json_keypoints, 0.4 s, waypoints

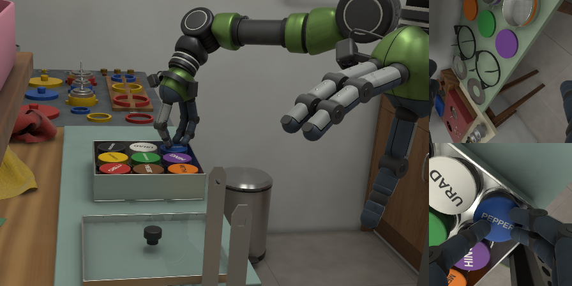R 389 -379 78, 1 0 -100, -75 -67 -1, 20, tips 0 -19 144, 12 18 145, -12 17 145. L 367 361 286, 62 30 -72, -65 -31 -70, 126, tips 0 75 145, 12 -74 147, -12 -74 147. Base. Camera 593 815 457, -22 -93 -30, -97 21 7
{"right": {"points": [388.0, -379.5, 198.3, 403.9, -366.0, 78.4, 374.3, -392.4, 78.1], "thumb": [0.0, -19.2, 143.9], "index": [11.5, 17.8, 145.2], "middle": [-11.5, 17.4, 145.1]}, "left": {"points": [292.2, 324.6, 371.8, 319.8, 338.3, 234.7, 414.5, 383.9, 336.3], "thumb": [0.0, 75.2, 145.4], "index": [11.5, -74.1, 146.5], "middle": [-11.5, -74.1, 146.5]}, "base": [0.0, 0.0, 0.000]}

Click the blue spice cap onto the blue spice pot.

{"right": {"points": [429.2, -379.1, 207.9, 445.3, -364.7, 87.9, 413.3, -393.3, 87.9], "thumb": [0.0, -21.7, 145.4], "index": [11.5, 20.1, 146.8], "middle": [-11.5, 20.2, 146.6]}, "left": {"points": [294.3, 322.5, 372.7, 321.7, 336.6, 235.6, 416.5, 382.0, 337.1]}}
